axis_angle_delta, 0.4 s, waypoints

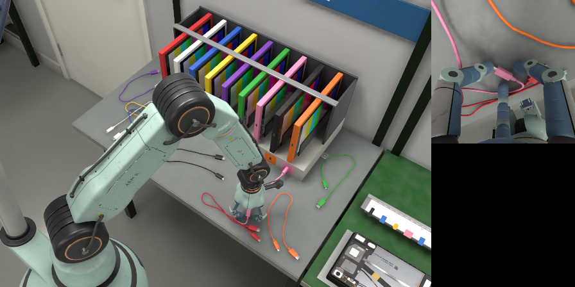R 396 -196 15, 1 -1 -100, -90 -43 0, 35, tips 0 -25 147, 22 13 147, -22 13 147. Base. Camera -185 -526 1205, 48 38 -79, 61 -79 -1

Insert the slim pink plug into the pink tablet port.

position: 0.0 0.0 0.0; gripper: 1.9; thumb: 0.0 0.9 0.0; index: -0.6 -0.4 0.0; middle: 0.7 -0.5 0.0
